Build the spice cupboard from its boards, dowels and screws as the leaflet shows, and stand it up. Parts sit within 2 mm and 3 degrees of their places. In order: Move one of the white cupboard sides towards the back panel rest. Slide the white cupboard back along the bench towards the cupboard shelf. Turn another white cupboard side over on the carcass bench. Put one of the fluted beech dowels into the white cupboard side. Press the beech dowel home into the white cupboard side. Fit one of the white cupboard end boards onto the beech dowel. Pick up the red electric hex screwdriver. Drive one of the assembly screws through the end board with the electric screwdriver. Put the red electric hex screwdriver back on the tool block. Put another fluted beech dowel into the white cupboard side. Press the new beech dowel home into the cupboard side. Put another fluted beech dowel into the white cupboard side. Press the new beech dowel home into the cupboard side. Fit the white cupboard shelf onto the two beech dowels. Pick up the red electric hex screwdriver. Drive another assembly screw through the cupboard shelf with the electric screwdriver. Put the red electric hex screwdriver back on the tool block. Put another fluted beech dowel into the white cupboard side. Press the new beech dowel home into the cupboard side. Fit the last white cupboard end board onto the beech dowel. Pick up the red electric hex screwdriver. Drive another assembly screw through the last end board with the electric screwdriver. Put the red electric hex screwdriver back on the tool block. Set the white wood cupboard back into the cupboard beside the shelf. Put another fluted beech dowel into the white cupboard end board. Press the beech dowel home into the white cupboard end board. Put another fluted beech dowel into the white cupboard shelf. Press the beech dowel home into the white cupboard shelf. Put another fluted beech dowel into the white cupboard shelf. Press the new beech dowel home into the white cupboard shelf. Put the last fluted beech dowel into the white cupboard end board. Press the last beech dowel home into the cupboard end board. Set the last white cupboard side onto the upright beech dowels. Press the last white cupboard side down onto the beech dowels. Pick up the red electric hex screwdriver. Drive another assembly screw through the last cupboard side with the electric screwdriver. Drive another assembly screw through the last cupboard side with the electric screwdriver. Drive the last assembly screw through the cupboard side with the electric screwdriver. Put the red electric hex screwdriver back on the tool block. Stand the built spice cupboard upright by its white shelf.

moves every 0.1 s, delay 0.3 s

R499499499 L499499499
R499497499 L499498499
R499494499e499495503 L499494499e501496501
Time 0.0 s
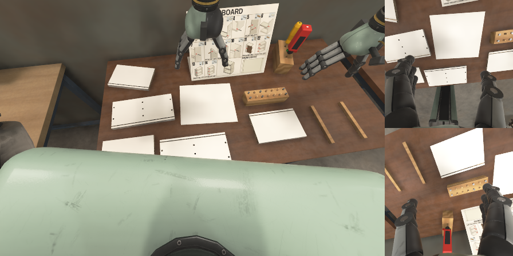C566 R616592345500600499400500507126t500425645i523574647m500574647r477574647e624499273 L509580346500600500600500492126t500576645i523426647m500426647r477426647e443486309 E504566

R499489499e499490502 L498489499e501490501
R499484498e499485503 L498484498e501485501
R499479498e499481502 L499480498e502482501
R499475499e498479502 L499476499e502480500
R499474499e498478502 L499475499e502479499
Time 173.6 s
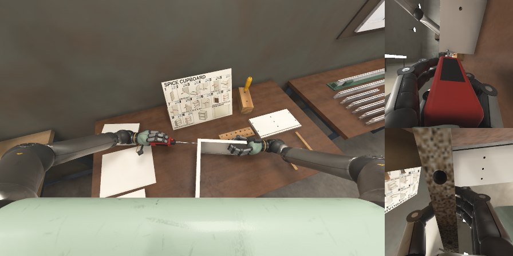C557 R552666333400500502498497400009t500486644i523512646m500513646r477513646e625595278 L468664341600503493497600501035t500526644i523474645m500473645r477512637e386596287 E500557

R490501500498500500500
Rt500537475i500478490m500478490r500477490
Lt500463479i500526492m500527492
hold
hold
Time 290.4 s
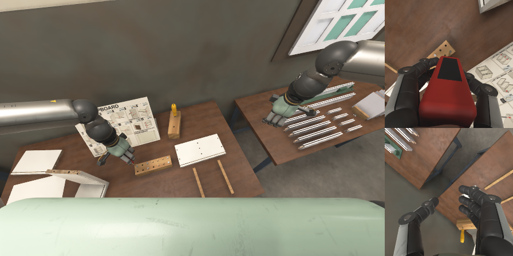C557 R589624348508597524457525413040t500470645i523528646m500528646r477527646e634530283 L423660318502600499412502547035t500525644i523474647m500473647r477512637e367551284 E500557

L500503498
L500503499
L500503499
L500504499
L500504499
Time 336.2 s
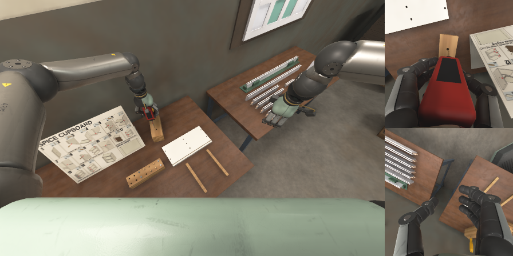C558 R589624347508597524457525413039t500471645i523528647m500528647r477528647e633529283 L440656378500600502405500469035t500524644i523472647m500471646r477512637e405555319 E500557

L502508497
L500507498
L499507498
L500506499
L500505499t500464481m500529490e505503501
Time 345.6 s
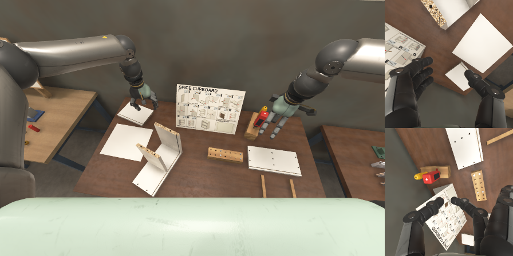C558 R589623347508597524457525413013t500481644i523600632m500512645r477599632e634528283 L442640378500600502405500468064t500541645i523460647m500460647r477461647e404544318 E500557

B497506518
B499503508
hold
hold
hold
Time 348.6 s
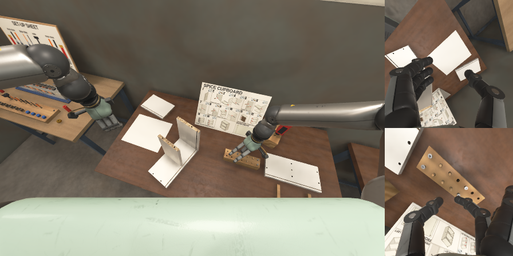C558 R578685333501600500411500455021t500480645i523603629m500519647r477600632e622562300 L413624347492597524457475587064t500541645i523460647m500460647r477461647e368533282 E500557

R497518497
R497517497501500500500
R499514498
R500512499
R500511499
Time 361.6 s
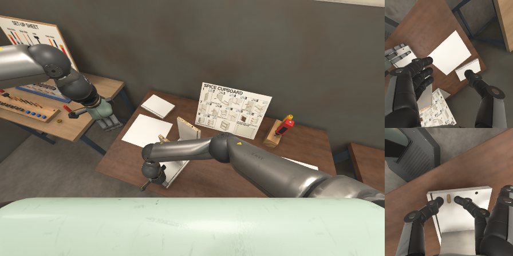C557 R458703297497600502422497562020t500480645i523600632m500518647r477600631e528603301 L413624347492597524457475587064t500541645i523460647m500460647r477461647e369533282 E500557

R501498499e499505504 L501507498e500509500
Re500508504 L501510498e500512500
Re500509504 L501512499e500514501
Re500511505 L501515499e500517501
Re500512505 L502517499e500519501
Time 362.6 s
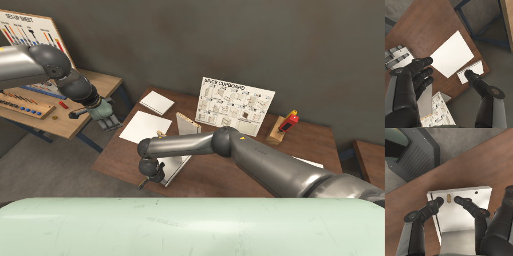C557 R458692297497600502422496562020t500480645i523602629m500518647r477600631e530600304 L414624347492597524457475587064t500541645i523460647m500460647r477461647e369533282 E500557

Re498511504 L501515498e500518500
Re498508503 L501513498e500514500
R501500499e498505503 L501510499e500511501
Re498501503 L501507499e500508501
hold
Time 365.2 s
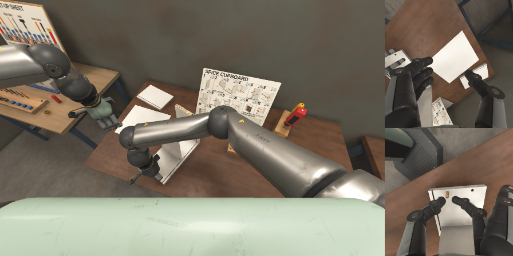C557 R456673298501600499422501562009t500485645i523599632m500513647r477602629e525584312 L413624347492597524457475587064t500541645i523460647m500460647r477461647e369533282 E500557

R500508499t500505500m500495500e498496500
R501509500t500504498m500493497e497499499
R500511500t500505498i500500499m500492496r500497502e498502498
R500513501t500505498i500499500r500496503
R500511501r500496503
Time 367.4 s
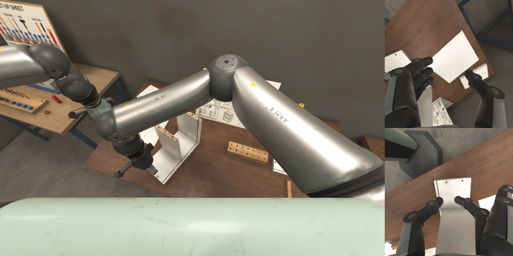C557 R456644298500600499421501562022t500479645i523598633m500519646r477602629e521551318 L413624347492597524457475587064t500541645i523460647m500460647r477461647e369532282 E500557

R533454515i500504496e535456501
R545472522e545471506
R553487527e551487510
R556496528e554496510
R556499528i500504496e554498507
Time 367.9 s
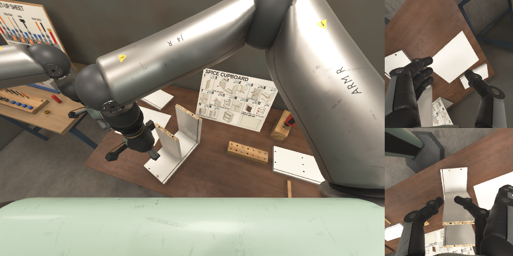C557 R466616304500600499421501562021t500480645i523598633m500519647r477602629e532520317 L414624347492597524457475587064t500541645i523460647m500460647r477461647e369533283 E500557

R555500526e553500503
R556500526e553500499
R557500527e551500495
R557499528501500499500i500504496e550499492
R556500527e546501489
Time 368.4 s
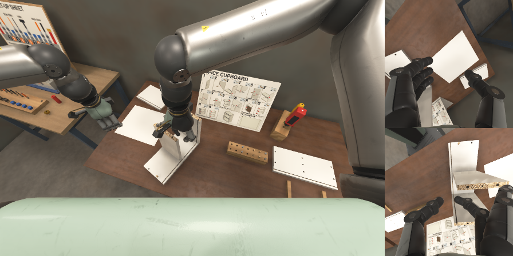C558 R495614319500600498421501562020t500480645i523598633m500519647r477602629e561516321 L413624347492597524457475587064t500541645i523460647m500460647r477461647e368533282 E500557

R556500527e544502487
R556499527e541502485
R555500527i500504496e537503485
R554509526e532508487
R550519524
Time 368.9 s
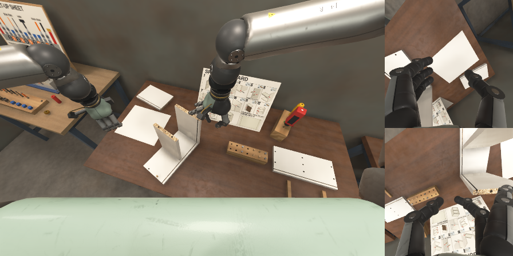C558 R525614334500600499421501562020t500480645i523598634m500519647r477602629e589516316 L413624347492597524457475587064t500541645i523460647m500460647r477461647e368533282 E500557

R537536517
R523550511
R510558504i500504496
R502560500
R499555498
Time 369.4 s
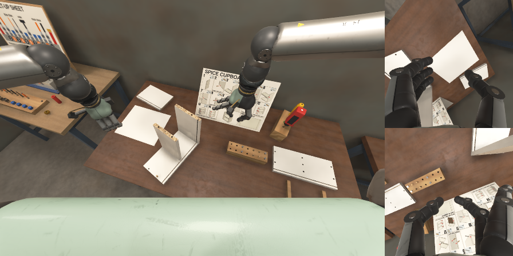C557 R549626347500600498421501562020t500480645i523597634m500518647r477602629e605523310 L413624347492597524457475587064t500541645i523460647m500460647r477461647e368533282 E500557

R499546499
R501534498i500504497
R501521498
R500509499
R500502499i500504496
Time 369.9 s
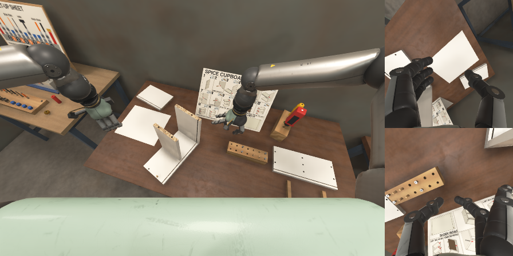C558 R551655347501600498421502562021t500480645i523597634m500518647r477602629e604541316 L413624347492597524457475587064t500541645i523460647m500460647r477461647e368533282 E500557

hold
Ri500504497
Lr500499500
Lt500510501i500490501m500491501r500490501
Lt500531498i500469498m500470498r500469498
Lt500550488i500454491m500455491r500455491
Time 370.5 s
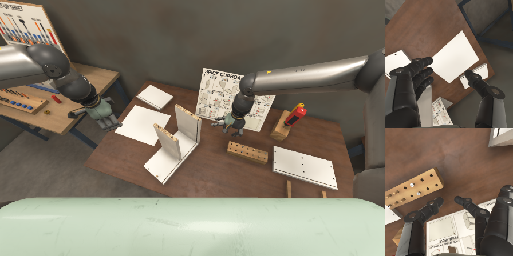C558 R551659347501600499421501562021t500480645i523600631m500518647r477602629e603545317 L413624347492597524457475587064t500541645i523460647m500460647r477461647e368533282 E500557

Lt500550482i500448481m500448481r500448481
Lt500537482
Lt500521486i500480488m500479488r500479488
Lt500511491
Lt500507494
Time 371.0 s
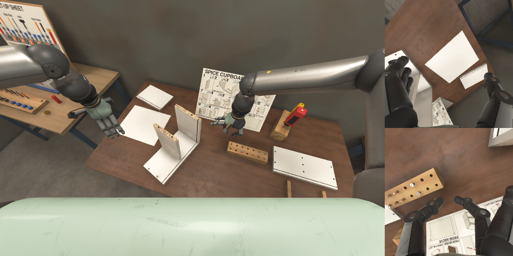C558 R551659347501600499421501562021t500480645i523603629m500518647r477602629e603545316 L413624347492597524457475587126t500587636i523410637m500411637r477410637e368533282 E500557

Lt500503497
B500501498
B502506490
B505513478
B508521464
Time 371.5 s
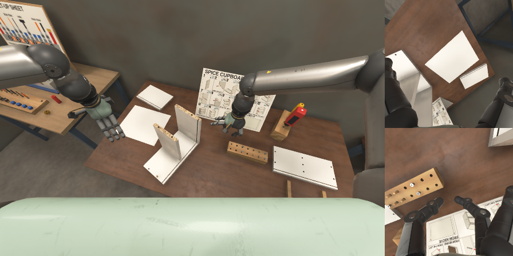C558 R551659347501600499421501562021t500480645i523603629m500518647r477602629e603545316 L413624347492597524457475587126t500603625i523398629m500397629r477397629e368533282 E500557

B510527453
B512532443
B514537435
B516540429
B517541426
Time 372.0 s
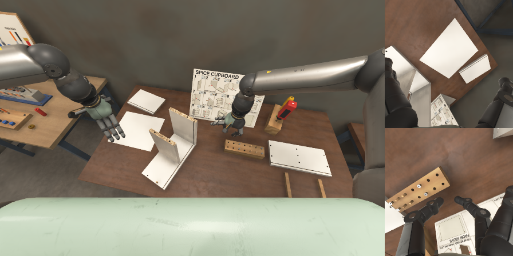C557 R551659348501600499421501562021t500480645i523603629m500518647r477602629e602545318 L413624347492597524457475587126t500602625i523398629m500397629r477397629e368533279 E500557

B517542426
B517542426
B515538432
B514535438
B512530447
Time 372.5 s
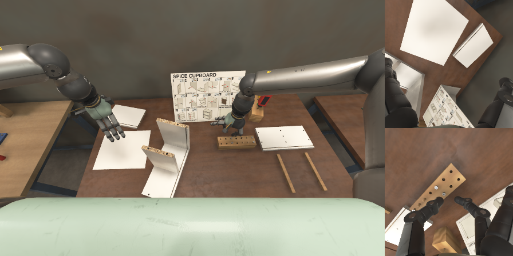C558 R551659347501600499421501562021t500480645i523603629m500518647r477602629e603545319 L413624347492597524457475587126t500602625i523398629m500397629r477397629e369533278 E500557

B509523458
B506516470
B503509484
hold
hold
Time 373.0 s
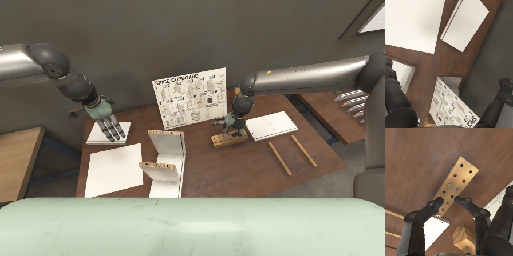C558 R552659347501600499421501562021t500480645i523603629m500518647r477602629e604545317 L413624346492597524457475587126t500602625i523398629m500397629r477397629e369533280 E500557

hold
hold
hold
R506494499501492500500 L496504501500492498500t500496503i500504502m500504502r500504502
R513487499502482499500 L492508502500484496500t500493507i500508505m500508505r500508505
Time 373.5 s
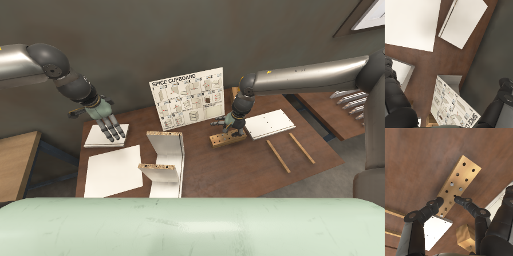C557 R551659347501600499421501562021t500480645i523603629m500518647r477602629e603545317 L413624347492597524457475587126t500602625i523398629m500397629r477397629e368533282 E500557

R519481499504474498500e516492489 L489511502500477494500t500490509i500511506m500511506r500511506
R524478499504470498500e521491485 L486514503500471493500t500493506i500506503m500505503r500505503
R525477498504467497500 L485516504500469493500t500494504i500505503m500504502r500504502
R525476499504467496500e520489483 L484516505500469493500t500498501i500501500m500499499r500499499
R525476499503466495500e520493482 L483518505500468493500t500491506i500505503m500504502r500504502
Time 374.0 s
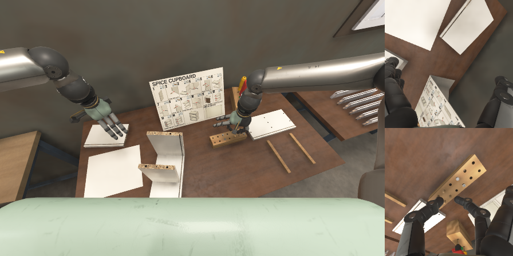C558 R557653347502600503407501535021t500480645i523603629m500518647r477602629e608541313 L409628348493597521433479571126t500596631i523407634m500406634r477406634e367535281 E500557

R525476500503466495500 L484517504500468494500t500501500i500500501m500501500r500501500
R524476500503467494500 L484516504500468494500t500499502i500501502m500503503r500503503
R525476499503467493500 L484516504500468494500t500488506i500506504m500507504r500507504e502507505
R525476499503466493500 L484517504499468495500t500499501i500501501m500501501r500500501e503507507
R524477499503466493500 L484517505499468495500t500501499m500501500r500501500e504507508
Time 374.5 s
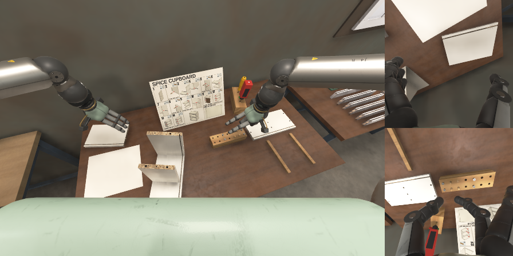C558 R571640348504599512404507474021t500480645i523603629m500518647r477602629e620535303 L400638351494598516402491520126t500591635i523410636m500409635r477409635e366540281 E500557

R524477499503467492500 L484517505500468495500m500498499e503507506
R523478499502470492500 L484516504500468495500
R518482499501477493500 L483516504499468496500
R511489499501484495500 L484517504498468496500
R506494500501491497500 L484517505499468497500
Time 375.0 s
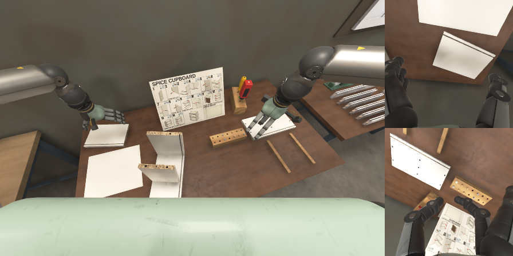C558 R583628348507598521440521423021t500480645i523603629m500518647r477602629e629530290 L391648354496599512408501460126t500590636i523411638m500411637r477412637e367544284 E500557

L484517505499468497500
L483516505499468497500
L483516504498468497500
L484516504498469498500e510511514
L486515504498471499500e511511513
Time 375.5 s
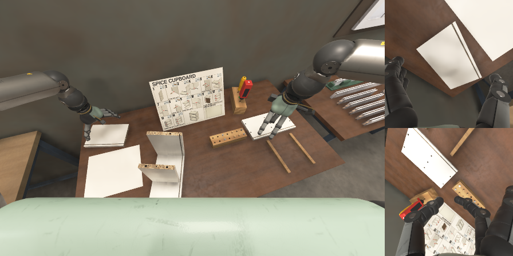C558 R588624349508597524458525413021t500480645i523603629m500518647r477602629e633529284 L382657357498600507449505414126t500591635i523411637m500411637r477411637e369550287 E500557

L489511503499477499500e508511510
L492507501500484499500e505507507
R500499498 L496503500500492500500
hold
L501499499
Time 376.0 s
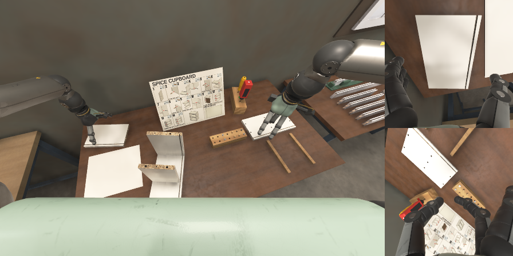C558 R588624348508597524458525413021t500480645i523603629m500518647r477602629e633529284 L374666360500600502498502400126t500591635i523411637m500411637r477411637e373556293 E500557

hold
hold
hold
L501498499
L501498500
hold
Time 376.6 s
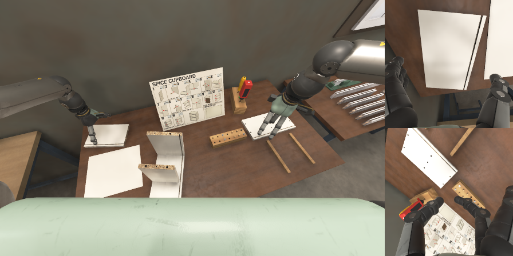C558 R588624348508597524458525413021t500480645i523603629m500518647r477602629e633529284 L374666360500600502502502400126t500591635i523411637m500411637r477411637e374557294 E500557

hold
hold
L500508499
L500518499501500500500
L500527499
L499530500501500499500
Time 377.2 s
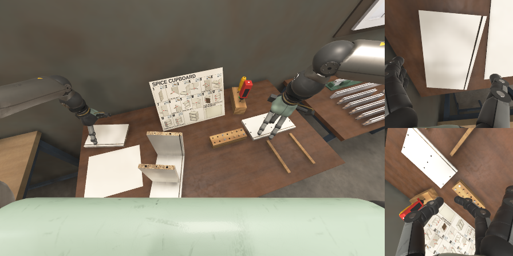C558 R588624348508597524458525413021t500480645i523603629m500518647r477602629e633529284 L374666360500600502502502400126t500591635i523411637m500411637r477411637e374557294 E500557

L499526500
L500519499501500500500
L500514499
L500511498
L500506498
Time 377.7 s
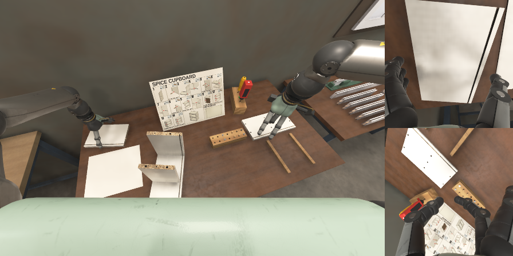C558 R588624348508597524458525413021t500480645i523603629m500518647r477602629e633529284 L373680361501600503502503400126t500591635i523411637m500411637r477411637e378565297 E500557

hold
hold
hold
Lt500497502i500505503m500504502r500501501
Lt500493505i500509506m500507505r500505504
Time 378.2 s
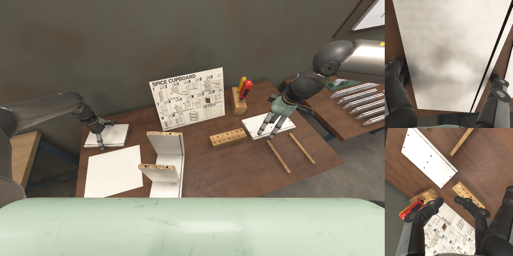C558 R588624348508597524458525413021t500480645i523603629m500518647r477602629e633529284 L373685361501600503502503400126t500591635i523411637m500411637r477411637e380568298 E500557

Lt500490507i500512507m500510507r500508506
Lt500489507i500512507m500510507r500511507
L501499499t500501500i500501500m500511506r500511507
Lt500501499m500500499r500506503
Lt500481508i500510504m500509503r500506502
Lt500461513i500519507m500517506r500514504
Lt500446512i500527508m500526508r500522506
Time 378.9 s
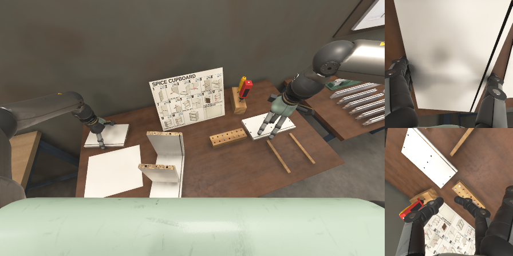C558 R588624348508597524458525413021t500480645i523603629m500518647r477602629e633529284 L373685361501600504503503400126t500587639i523419643m500419643r477419643e380568298 E500557

Li500527508m500526508r500523507
Li500528508m500527508
Lr500524507
hold
hold
hold
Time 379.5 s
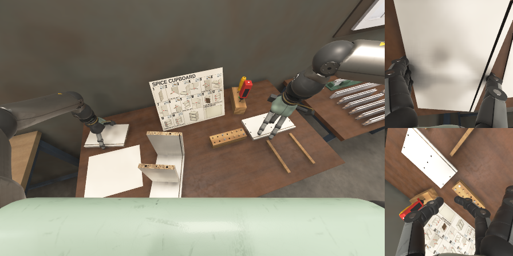C557 R588624349508597524458525413021t500480645i523603629m500518647r477602629e633529285 L373685361501600503503503400126t500583641i523420643m500420643r477420643e379568298 E500557

Lt500475508i500514505m500513505r500512504
Lt500499500i500500501m500500501r500500501
Lt500501500i500499500m500499500r500499500
Li500499499m500499499r500499499
Lt500499500i500500499r500500499
Lt500499500i500499499m500499499r500499499
Lt500503497i500495496m500495496r500495496
Lt500505496i500494496m500493495r500493495
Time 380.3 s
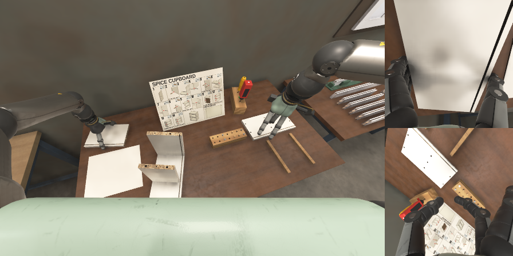C558 R588624348508597524458525413021t500480645i523603629m500518647r477602629e633529285 L373685361501600503503503400126t500587639i523418642m500418642r477418642e380568298 E500557

Lt500504497i500496497m500495497r500494496
Lt500501500m500499500r500497499
L500498499t500498501i500501501m500502501r500500501
L500497499t500498502r500502502
L500497499r500503502
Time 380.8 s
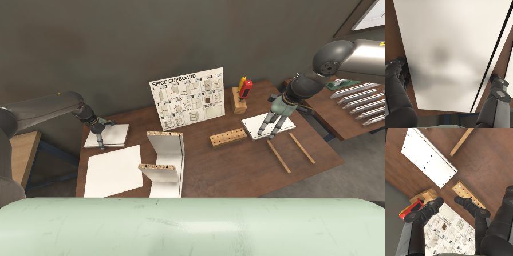C558 R588624348508597524458525413021t500480645i523603629m500518647r477602629e633529284 L373685361501600503502503400126t500590635i523413638m500412638r477412637e380568298 E500557

Lt500499501
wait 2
Lt500495503i500503502m500501501r500503502
Lt500492506i500507505m500505504r500507505
Lt500489507i500510506m500508506r500510506
Lt500500499i500512506m500511507r500511506
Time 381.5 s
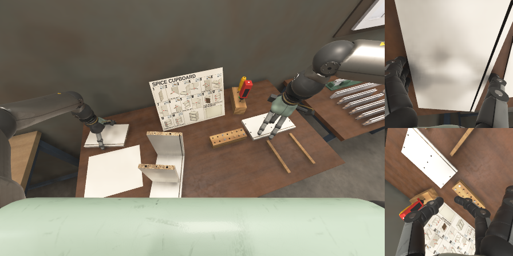C558 R588624348508597524458525413021t500480645i523603629m500518647r477602629e633529284 L373685361501600503502503400126t500588637i523414639m500414639r477414639e379568297 E500557

Lt500501498i500501500m500506503r500501500
Lt500478509i500509503m500507502r500509503
Lt500457513i500516505m500513504r500516505
Lt500441512i500525508m500522507r500525508
Li500526508m500523507r500526508
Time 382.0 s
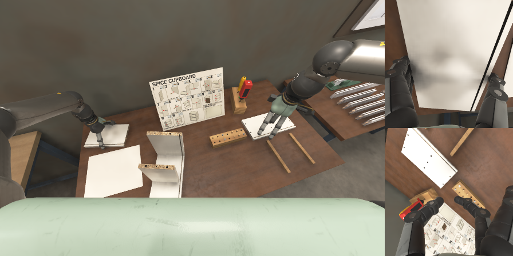C558 R588624348508597524458525413021t500480645i523603629m500518647r477602629e633529284 L373684361501600504502504400126t500587638i523420643m500421644r477420643e379568297 E500557

Lt500445510i500527508m500524507r500527508
hold
hold
hold
L500496500
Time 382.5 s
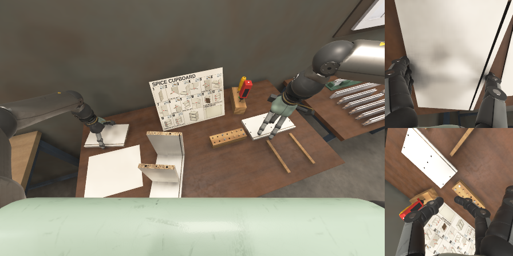C557 R588624349508597524458525413021t500480645i523603629m500518647r477602629e633529285 L373684361501600502503502400126t500582641i523420643m500420643r477420643e379568298 E500557

L500491500
L500484500
L501480499
L501478499
L501482499
L501489500
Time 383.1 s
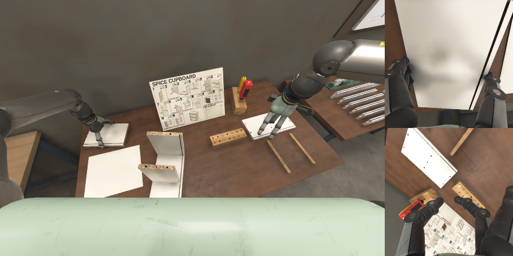C558 R588624348508597524458525413021t500480645i523603629m500518647r477602629e633529284 L373681360501600503502503400126t500582642i523420643m500420643r477420643e378566296 E500557

hold
Li500529508r500528508
hold
Rt500499500i500499501
Rt500492503i500496504m500508502r500496503 L501497498
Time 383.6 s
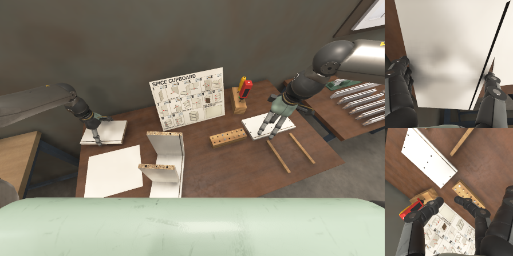C558 R588624348508597524458525413021t500480645i523603629m500518647r477602629e633529284 L373675361501600503502503400126t500582642i523420643m500420643r477420643e376562295 E500557

Rt500474506i500487510m500526505r500487509 Le502498503
Rt500459504i500477515m500542503r500478514
Rt500454498i500477513m500543498r500477513
Ri500482509m500532495r500483509
Rt500477494m500519495
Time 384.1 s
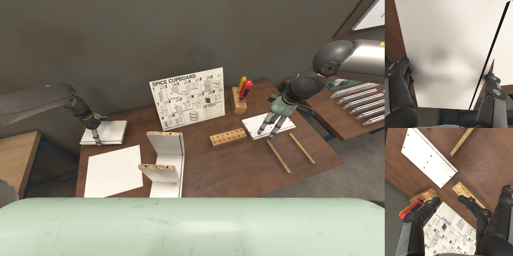C558 R588624348508597524458525413047t500468649i523596635m500533651r477595635e633529284 L373675361501600503502503400126t500582642i523420643m500420643r477420643e376562295 E500557

Lt500447509r500529508
Rm500504499
hold
R501499499t500506499i500496500m500496500r500496500
R501497499t500511500i500493500m500492500r500492500
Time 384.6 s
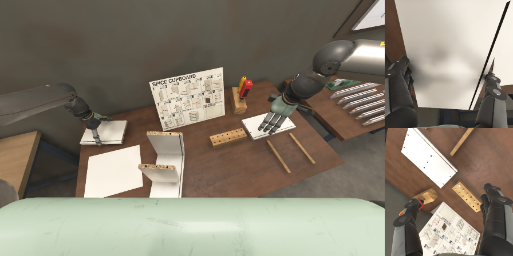C558 R588624348508597524458525413126t500427646i523575646m500573646r477575646e633529284 L373675361501600503502503400126t500582642i523420643m500420643r477420643e376562295 E500557

Rt500512500i500490500m500489500r500490500
Rt500510500i500490500m500489500r500490500
Rt500508500i500489500m500489500r500490500
Rt500506500i500489500m500489500r500489500
Rt500505500i500489500m500489500r500489500
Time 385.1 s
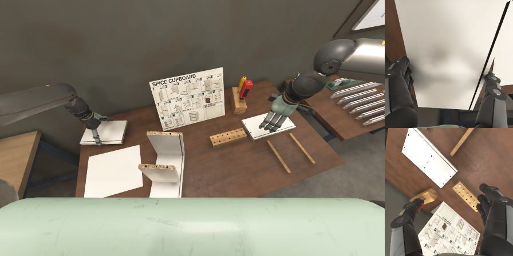C558 R588623348508597524458525413111t500436645i523565647m500564647r477565647e633529284 L373675361501600503502503400126t500582642i523420643m500420643r477420643e376562295 E500557

Rt500505500i500489500m500489500r500489500
Rt500506500i500488500m500488500r500489500
R501499498t500507500i500488500m500488500r500488500 Lt500448510i500530509
Rt500508500i500488500m500488500r500488500
R501499498t500509499i500489500m500488500r500488500
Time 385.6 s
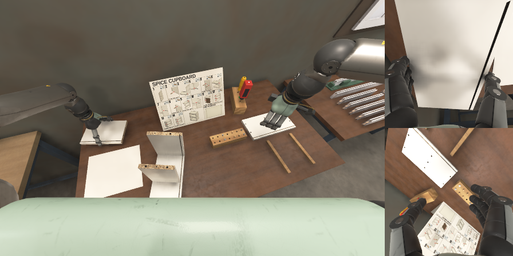C558 R588623348508597524458525413086t500444645i523549647m500548647r477549647e633529284 L373675361501600503502503400126t500582642i523420643m500420643r477420643e376562295 E500557

Rt500510499i500488500m500489500r500488500
Rt500510500i500495500m500495500r500495500
Rt500510500i500495500m500496500r500495500
R501497499t500510500i500497500r500496500e497495503 L500496499
R501492499t500511500m500498500e497489503 L500490499e502492503
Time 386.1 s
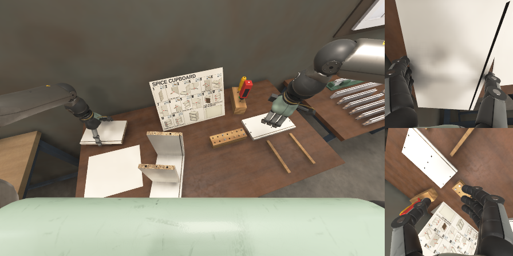C558 R588623348508597524458525413056t500456645i523531647m500530647r477532647e633529284 L373675361501600503502503400126t500582641i523420643m500420643r477420643e376562295 E500557

R500484498t500510499i500494499m500493499r500494499e498484502 L501482499e502485503
R500477498t500501500i500499500m500499500r500499500e499481502 L501475499e501480502
R501474498t500501500e499478501 L501472498e501478501
R501476498t500502500e499478502 L500474498e501478502
R501479498e498479503 L500477499e503480503
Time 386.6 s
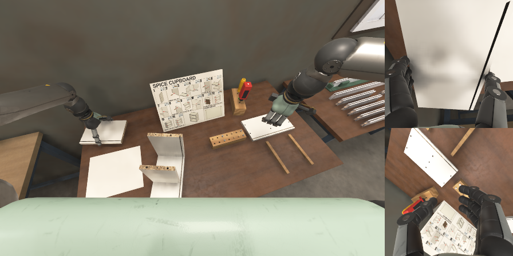C558 R588622348508597524458525413040t500469645i523527646m500526646r477527646e633529283 L373674361501600503502503400126t500582641i523420643m500420643r477420643e376562295 E500557

R501479499t500502500e498478503 L501477499e503480503
R501477499e498477503 L501475499e502478503
R500478499e498478503 L500476499t500449509r500530508e502478503
R500480498e498480503 L500478499e503481503
R501485498e498481504 L501483499e504484504
